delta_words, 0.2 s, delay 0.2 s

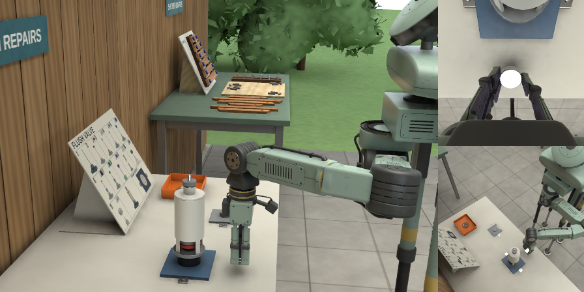R 66 640 1219, 0 100 0, 12 0 99, 40. Base. Camera 691, 1 29 96, 100 -2 0

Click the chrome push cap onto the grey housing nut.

R left 12 up 97 away 3 tipaway 0 close 10 B500500500
